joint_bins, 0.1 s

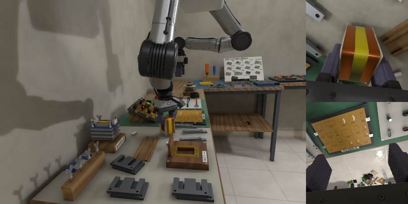R joints -42 9 1 139 7 -97 6, 143 -260 253, 0 0 -100, 1 -100 0, 94. L joints 7 24 -81 97 11 -75 34, 155 59 74, 0 0 -100, 70 71 0, 47. Torso joints 655. Base. Camera -59 858 379, 32 -92 -25, -95 -31 -7

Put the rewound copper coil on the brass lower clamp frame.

128 128 128 128 128 128 128 255 121 137 132 143 124 122 142 100 128 128 128 128
